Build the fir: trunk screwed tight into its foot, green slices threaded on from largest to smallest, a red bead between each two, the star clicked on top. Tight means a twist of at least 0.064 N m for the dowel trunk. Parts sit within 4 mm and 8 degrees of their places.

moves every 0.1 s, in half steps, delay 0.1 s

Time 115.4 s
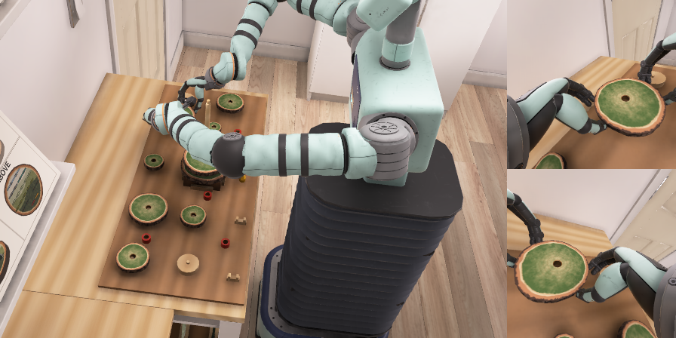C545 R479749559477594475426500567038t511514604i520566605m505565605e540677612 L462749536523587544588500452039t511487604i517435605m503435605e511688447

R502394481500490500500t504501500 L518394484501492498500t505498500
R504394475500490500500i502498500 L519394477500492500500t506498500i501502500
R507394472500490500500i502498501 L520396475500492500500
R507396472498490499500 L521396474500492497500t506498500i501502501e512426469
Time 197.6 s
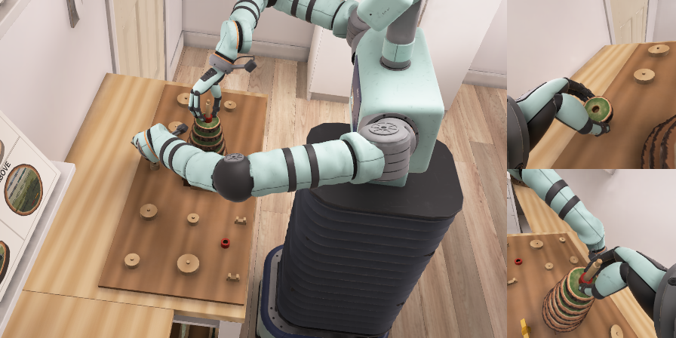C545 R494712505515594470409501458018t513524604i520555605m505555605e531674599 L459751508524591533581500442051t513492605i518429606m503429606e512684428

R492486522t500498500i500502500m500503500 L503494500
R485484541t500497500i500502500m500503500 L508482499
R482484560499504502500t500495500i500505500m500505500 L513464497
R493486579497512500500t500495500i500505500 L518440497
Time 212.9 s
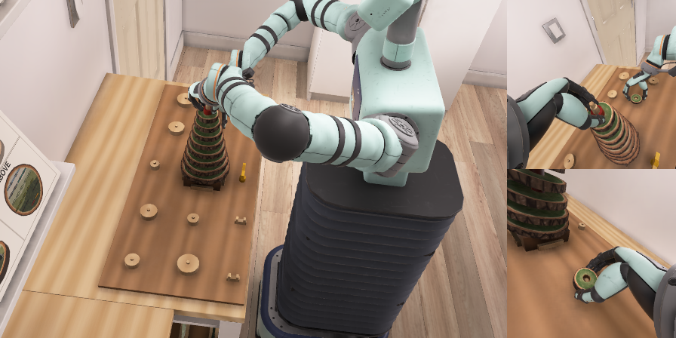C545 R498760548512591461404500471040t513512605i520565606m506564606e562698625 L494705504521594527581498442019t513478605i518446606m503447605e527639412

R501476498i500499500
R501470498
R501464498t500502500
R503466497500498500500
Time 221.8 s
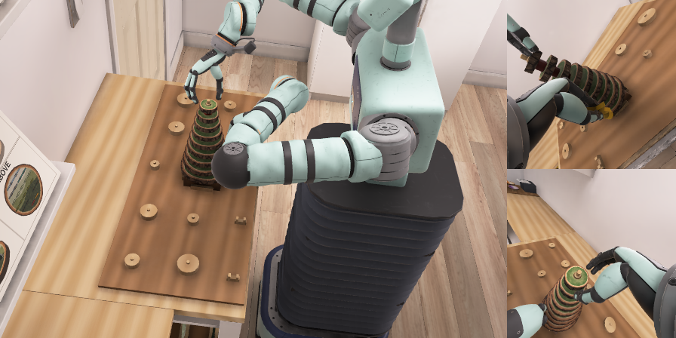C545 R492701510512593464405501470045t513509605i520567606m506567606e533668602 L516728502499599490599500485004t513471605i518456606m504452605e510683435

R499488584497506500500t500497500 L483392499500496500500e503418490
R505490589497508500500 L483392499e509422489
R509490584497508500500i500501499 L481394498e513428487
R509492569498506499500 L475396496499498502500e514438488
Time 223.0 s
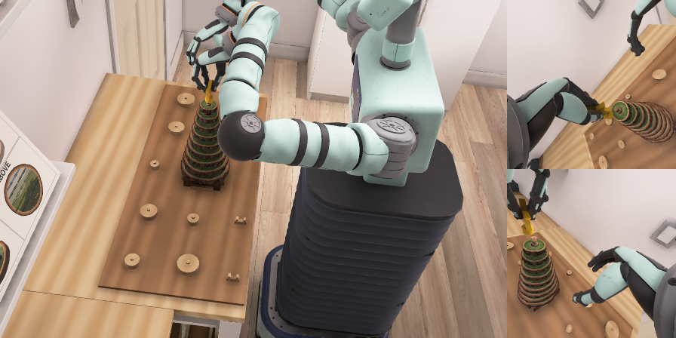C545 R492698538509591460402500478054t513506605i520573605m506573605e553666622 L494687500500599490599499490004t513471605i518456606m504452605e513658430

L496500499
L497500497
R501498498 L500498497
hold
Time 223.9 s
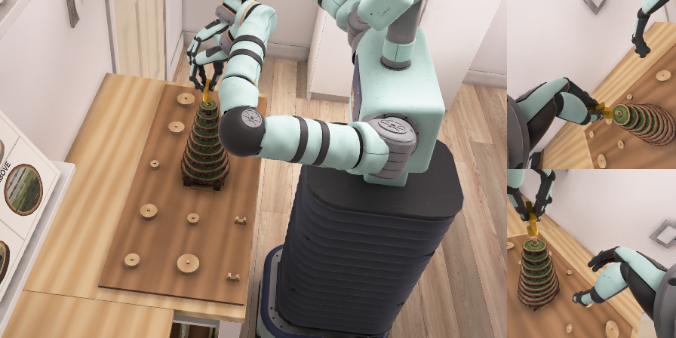C545 R492698538509591460402500478054t513506605i520573605m506573605e553666622 L493687502500599489600500497004t513471605i518456606m504452605e513656432

L507500508501488498500
L504502501
L504504498
L503506497e500500500
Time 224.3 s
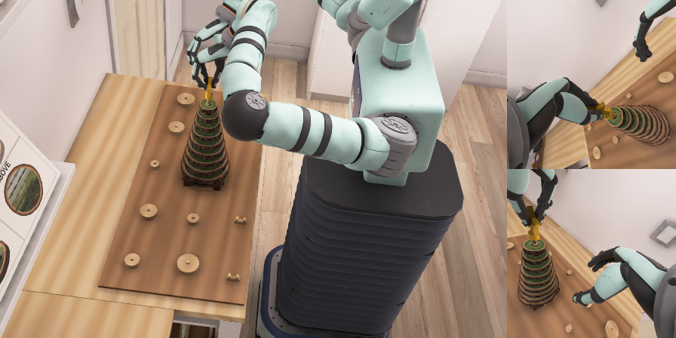C545 R492698538509591460402500478054t513506605i520573605m506573605e553666622 L494688504502599490600499506004t513471605i518456606m504452605e513652436

L501508498e500502497
L501508498
L504506498
L504506498
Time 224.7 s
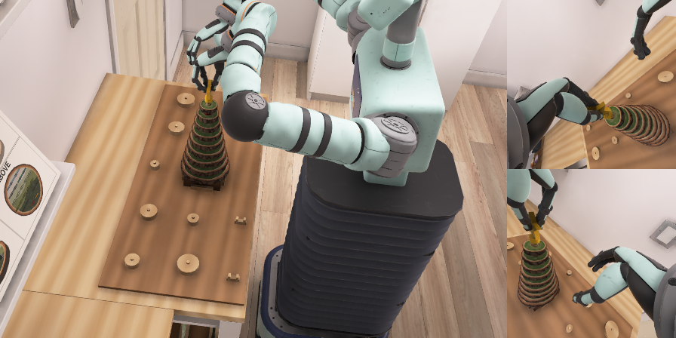C545 R492698538509591460402500478054t513506605i520573605m506573605e553666622 L494690504502599490600499506004t513470605i518456606m504452605e513652436

L501504498
L501504498
hold
hold
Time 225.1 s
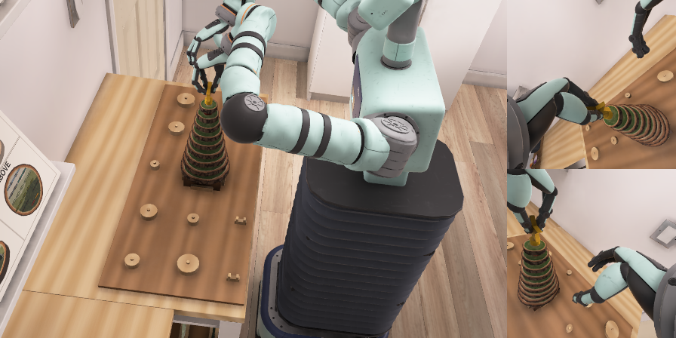C545 R492698538509591460402500478054t513506605i520573605m506573605e553666622 L494692504502599490600499506004t513470605i518456606m504452605e513653435

L504502498
hold
L503502500
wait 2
L503500500
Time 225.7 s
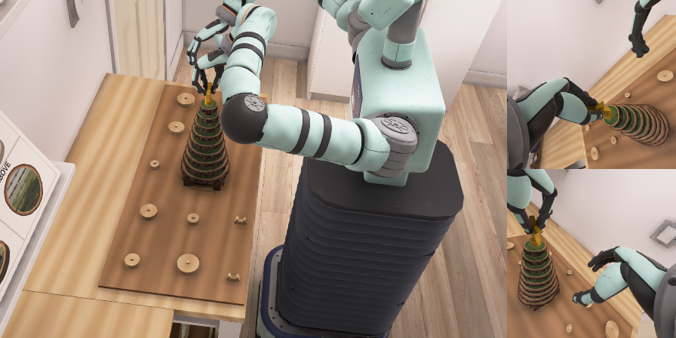C545 R492698538509591460402500478054t513506605i520573605m506573605e553666622 L494692504502599490600499506004t513470605i518455606m504452605e513653435

L503496500
L503494500
L504494498
L503494497
hold
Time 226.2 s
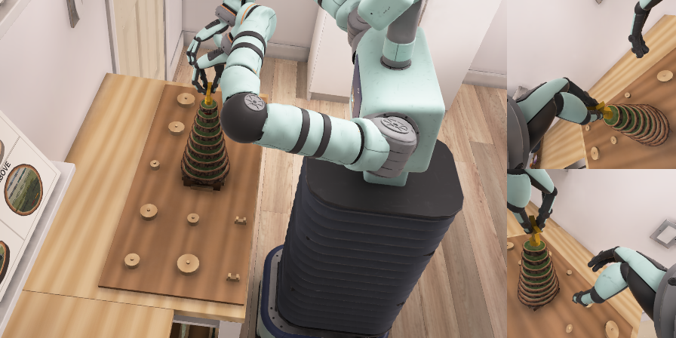C545 R492698538509591460402500478054t513506605i520573605m506573605e553666622 L494691504502599490600499506004t513470605i518455606m504452605e513653435

hold
L503496500t503488496i499506498m500501500
Lt501496499i500502500
Lt500501500i500499500m500499500
L503494497t500501500i500498501m500499500
L503482493t500502500m500498500
L505470484t501502500i500497501m500497500
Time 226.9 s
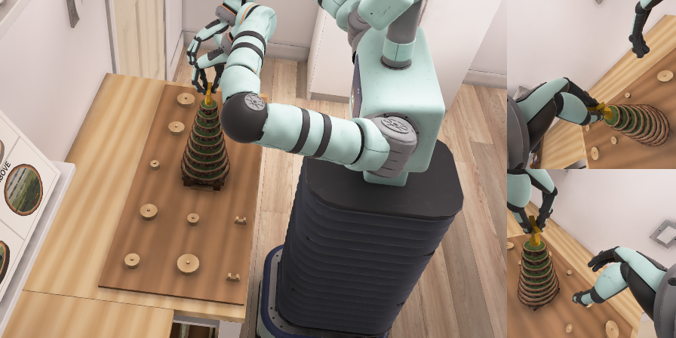C545 R492698538509591460402500478054t513506605i520573605m506573605e553666622 L494691504502599490600499506007t513472605i518455606m504451605e513653435

L506464464t500505500i500493500m500494500
L506464441t500509499i500483499m500489500
L506470420t500511499i499484497m500486500e519500425
L507476405t500508499i499486498m500490500e525510412
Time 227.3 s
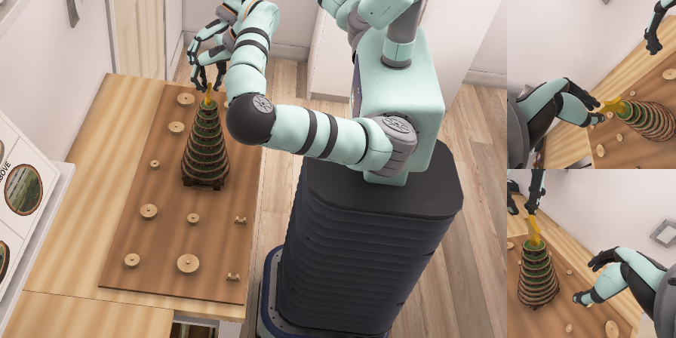C545 R492698538509591460402500478054t513506605i520573605m506573605e553666622 L494685497502600490600499506017t513476605i518448608m504445605e516648428

L505480404i499495498m500496500e532508413
L506480413m500501500e534508422
L507484437i500502500
L506490461
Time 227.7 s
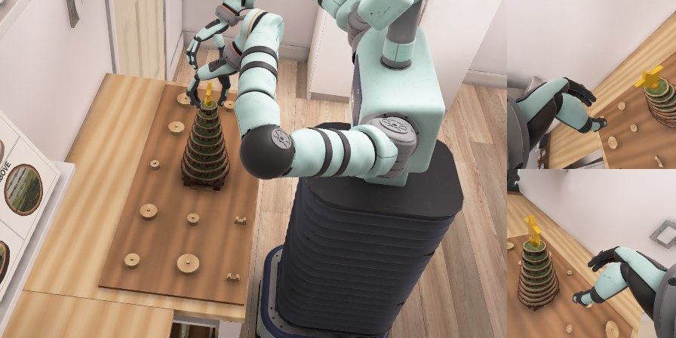C545 R492698538509591460402500478054t513506605i520573605m506573605e553666622 L495680477501600491600499506035t513484604i517436605m504436605e523650409

L502494481
hold
hold
hold
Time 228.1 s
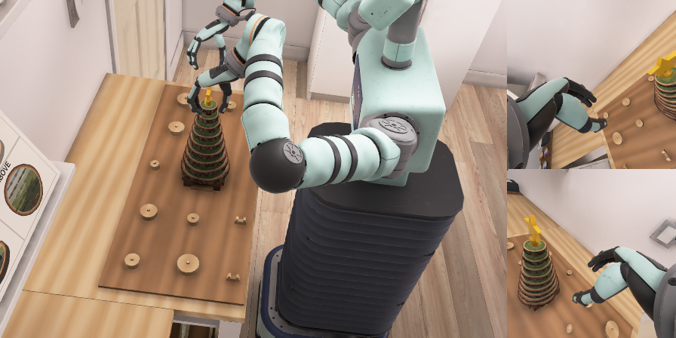C545 R492698538509591460402500478054t513506605i520573605m506573605e553666622 L496679472502600490600499506034t513484604i517437606m504437605e526650404

hold
hold
hold
hold
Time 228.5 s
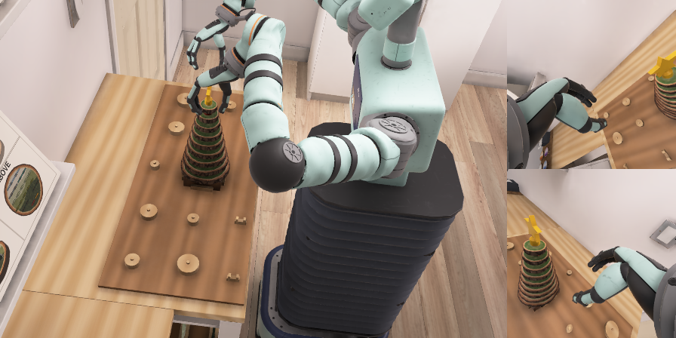C545 R492698538509591460402500478054t513506605i520573605m506573605e553666622 L496679472502599490600499506034t513484604i517437606m504437605e526650404

hold
hold
hold
hold
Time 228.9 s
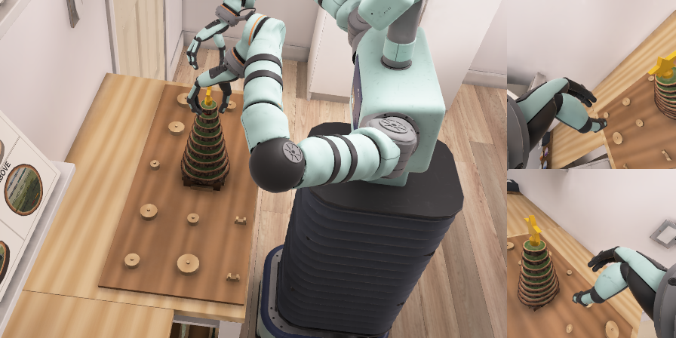C545 R492698538509591460402500478054t513506605i520573605m506573605e553666622 L496679472502599490600499506034t513484604i517437606m504437605e526650404

done
